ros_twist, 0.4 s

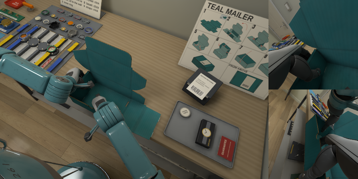R 398 -44 15, 10 -7 -99, 53 85 0, 96, tips 16 -7 123, 21 106 124, 4 107 124. L 465 97 39, 26 -14 -96, -64 -76 -6, 20, tips 19 -34 122, 20 -75 125, 4 -64 123. Base. Camera 208 -257 652, 47 21 -86, 47 -88 4

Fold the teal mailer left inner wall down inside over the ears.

right_twist: {linear: {x: 0.000, y: 0.000, z: 0.000}, angular: {x: 0.00, y: 0.00, z: 0.00}}
right_gripper: {position: 0.096}
right_thumb: {thumb_x: 0.000, thumb_y: 0.000, thumb_z: 0.000}
right_index: {index_x: 0.000, index_y: 0.000, index_z: 0.000}
right_middle: {middle_x: 0.000, middle_y: 0.000, middle_z: 0.000}
left_twist: {linear: {x: 0.000, y: 0.004, z: -0.009}, angular: {x: 0.09, y: -0.12, z: 0.20}}
left_gripper: {position: 0.003}
left_thumb: {thumb_x: 0.000, thumb_y: -0.005, thumb_z: -0.001}
left_index: {index_x: 0.000, index_y: 0.004, index_z: 0.000}
left_middle: {middle_x: 0.000, middle_y: 0.004, middle_z: 0.000}
cmd_vel: {linear: {x: 0.000, y: 0.000}, angular: {z: 0.000}}
